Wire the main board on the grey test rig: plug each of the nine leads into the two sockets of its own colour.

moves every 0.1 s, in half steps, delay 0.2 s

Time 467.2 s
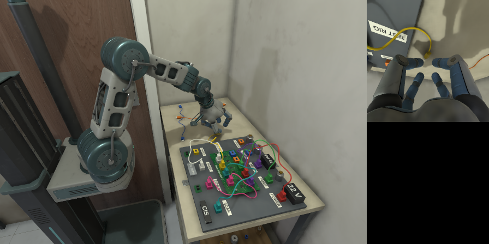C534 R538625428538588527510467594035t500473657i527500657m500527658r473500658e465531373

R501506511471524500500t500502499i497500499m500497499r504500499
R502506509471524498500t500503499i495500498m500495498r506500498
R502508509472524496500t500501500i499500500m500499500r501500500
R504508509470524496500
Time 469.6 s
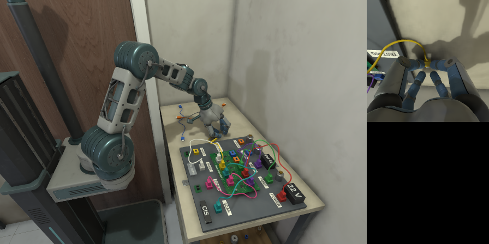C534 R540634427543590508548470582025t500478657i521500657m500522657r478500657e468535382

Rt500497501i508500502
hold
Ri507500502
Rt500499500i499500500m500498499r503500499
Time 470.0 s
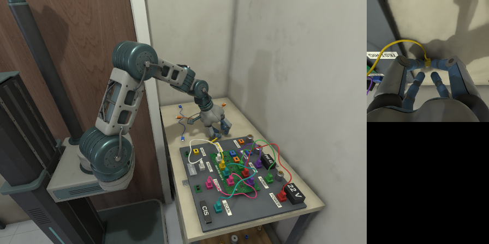C534 R541633428543590510548468582028t500477657i523500657m500524657r476500658e468535382

R500506500t500502499i496500498m500495498r505500498
hold
R501508498i496500499
hold
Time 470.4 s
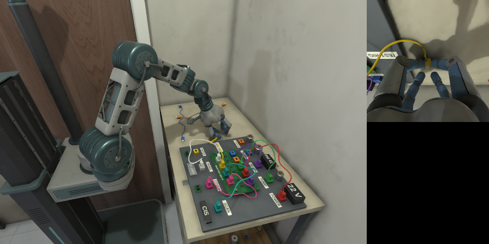C534 R541634428543590510548468582024t500478656i522500656m500520656r480500656e468535382

hold
R502508501
hold
hold
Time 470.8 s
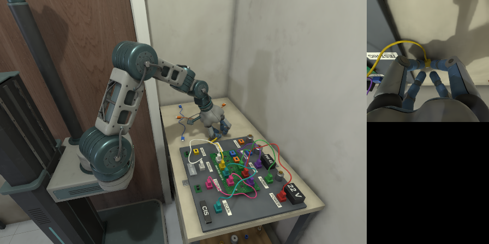C534 R541634428543590510548468582022t500478656i521500656m500519656r481500656e469535382

R502506501
hold
R500504500
R500502500
R502500499
R502496499
R500492500
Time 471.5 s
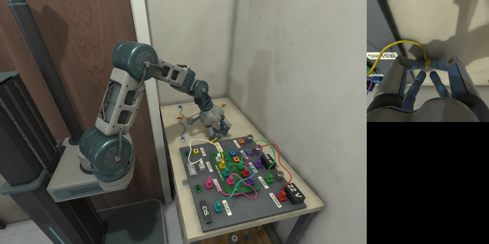C534 R541634428543590509548469582022t500478656i521500657m500519656r481500656e469535382

R500488500
R500486500
R500484500
R500482500
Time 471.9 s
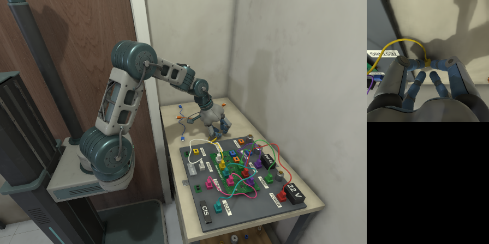C534 R541632428543590510548468582022t500478656i521500657m500519656r481500656e468534381

R500484500
hold
hold
hold
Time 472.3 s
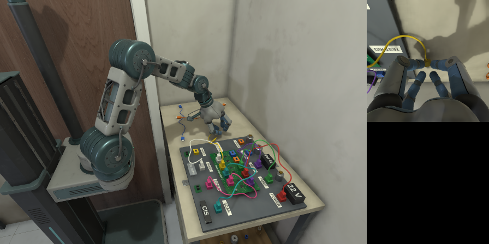C534 R541629427543590510548468582022t500478656i521500657m500519656r481500656e467533380

R500498479480500497500
R500494456460502493500
R499494450452502493500
R499496452454502494500
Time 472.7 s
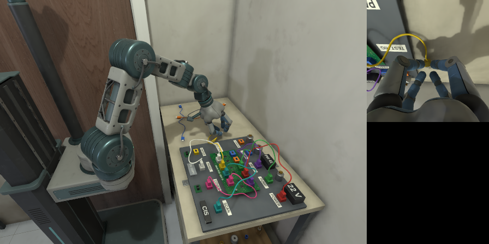C534 R541628421546589494547481586023t500477656i521500657m500519656r481500656e467533383

R500508469470502496500
R499520489
R499524498e502518509
R498518499e501512504
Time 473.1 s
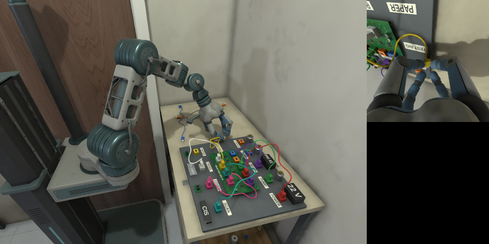C534 R541629416548585479548495588023t500477656i521500657m500519656r481500656e469535390

R498510499
Ri499499499
Ri499499499
Ri499499500
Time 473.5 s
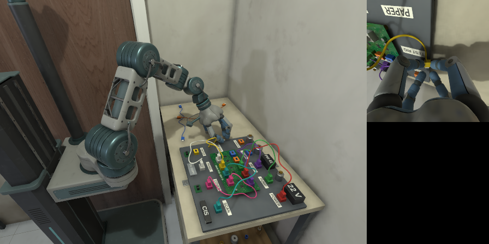C534 R541632416548585478548495588023t500477656i520500656m500519656r481500656e469536391

Rt500502500i499499500
R500502500502498494500i500498500
R498506501502494486500i500498500
R495508503503492480500t500502499i500498500
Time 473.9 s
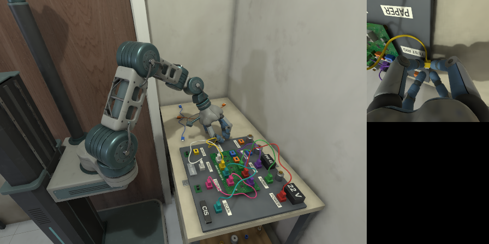C534 R541632416549584479547494588023t500477657i520500656m500519656r481500656e468536391

R496508501504492478500i499498500m500499500r501500500
R496510501504490476500t500502499i498498499m500498499r502500499
R496510501506490477500i498498499
R496510501506490477500i498498499
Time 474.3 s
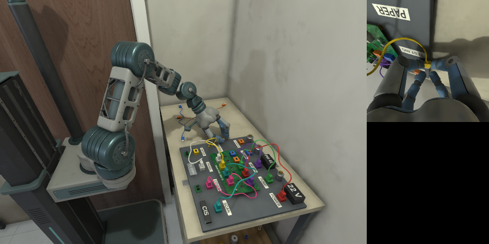C534 R540632416563576484541485590021t500478656i521500656m500518655r481500656e464536390

R496512501504492478500i497498499
R498514501503492482500i498498499
R499518502503496490500i498498499
R500518500503498497500i498498499
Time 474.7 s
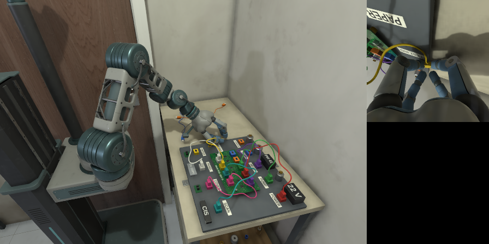C534 R540632416576565490532477592019t500479655i521500656m500517655r482500655e461537391

R501516502i497500499
R501510502
R501502502
R502494501
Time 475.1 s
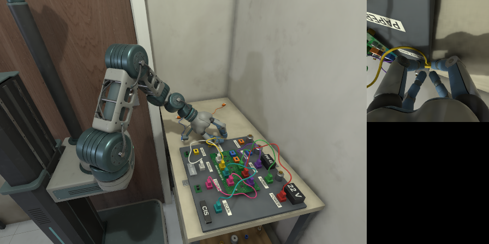C534 R540632416576564491532476592019t500479655i521500656m500517655r482500655e460538392

R502484501
R501478498m500501501r500500501
R501476498t500501500i498500500r499500501
R501482498
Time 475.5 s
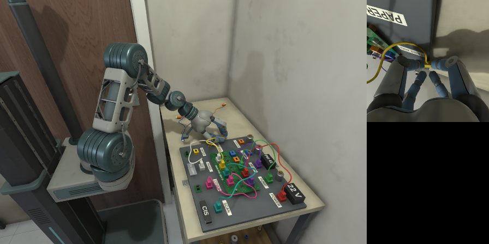C534 R540629416576565491531476592020t500478656i521500656m500518655r482500655e459536390

hold
Rt500502499i497500499
hold
hold
